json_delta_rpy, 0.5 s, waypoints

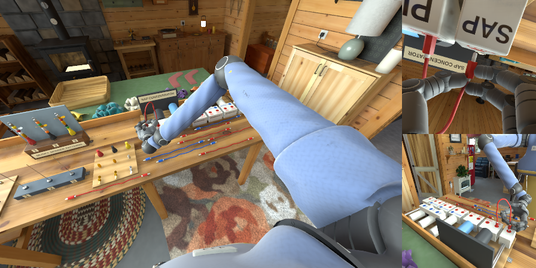R 919 130 122, 98 8 -17, -12 97 -22, 2, tips 0 -14 158, 15 16 160, -15 4 159. Base. Head -16 46. Camera 116 -5 761, 67 -20 -71, -28 -96 1

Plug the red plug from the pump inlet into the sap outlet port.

{"arm": {"position": {"x": 0.7, "y": 0.3, "z": -10.1}, "grip": 0.00, "thumb": {"thumb_x": 0.0, "thumb_y": 20.5, "thumb_z": -13.2}, "index": {"index_x": 0.0, "index_y": -20.0, "index_z": -11.1}, "middle": {"middle_x": 0.0, "middle_y": -15.6, "middle_z": -10.1}}, "base": {"forward": -0.1, "left": -0.1, "turn_left": 0.0}}
